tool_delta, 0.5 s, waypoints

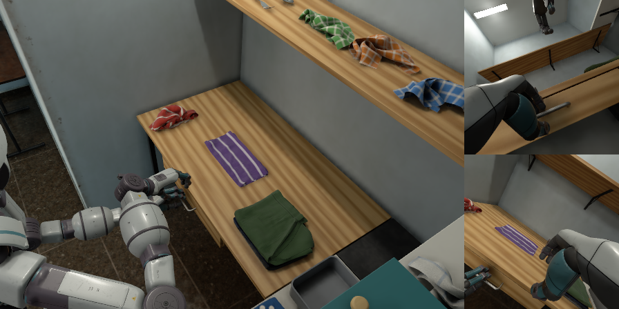R -197 1186 970, 27 94 22, 72 -35 59, 61, tips 21 17 153, 30 99 154, 6 99 155. L -213 1470 1137, 91 32 27, -29 94 -17, 30, tips 21 -33 153, 30 -83 154, 6 -83 155. Base. Camera 2212, 2 71 70, 100 -2 0

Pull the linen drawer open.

Rt500500500i500499500m500500500 L500499502500500500491t500494500i500504501m500506500 B500500500
